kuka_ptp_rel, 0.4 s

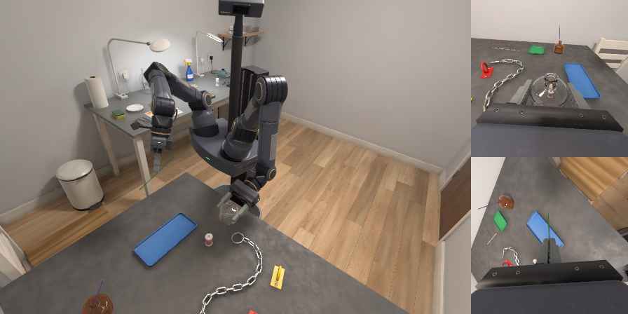R joints -29 61 42 64 118 -65 102, 509 228 230, 36 26 -89, -39 -83 -40, 2. L joints 49 20 -22 133 116 66 10, 363 474 126, 93 13 -35, 14 -99 0, 69. Torso joints 493. Base. Camera 713 896 774, -53 -61 -59, -78 62 6

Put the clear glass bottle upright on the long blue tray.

R: PTP_REL {A1 -1.99, A2 1.12, A3 2.95, A4 -8.85, A5 8.17, A6 -6.94, A7 7.32}
R: GRIP(0.0)
L: PTP_REL {A1 -7.91, A2 0.91, A3 4.95, A4 2.30, A5 -0.48, A6 -3.82, A7 -3.88}
L: GRIP(59.3)
